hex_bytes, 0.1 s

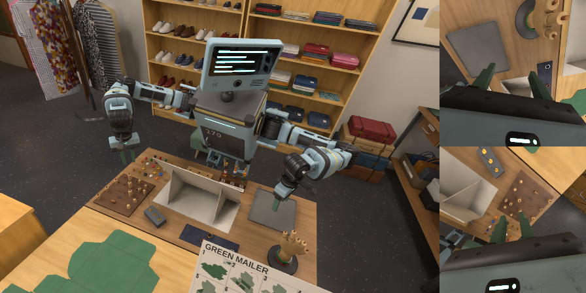R -337 654 713, 2 100 -2, -89 1 -45, 26. L 317 688 557, 0 100 -1, -73 -1 -69, 71. Base. Camera 1703, 6 60 80, 100 -10 0

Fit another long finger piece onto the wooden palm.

800800800800800800C318008008008008008005B67F97DA7E6
